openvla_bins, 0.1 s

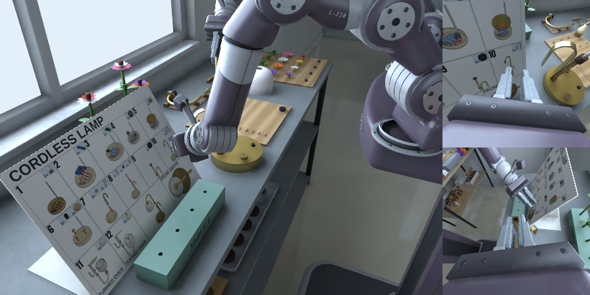R -7 -234 915, -15 90 -41, -98 -10 15, 12. L -100 -9 867, -41 6 91, 87 -28 41, 20. Base. Camera 1421, 0 -84 -55

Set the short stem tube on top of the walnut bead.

129 131 128 128 128 128 24 128 128 128 128 128 128 55 128 128 128
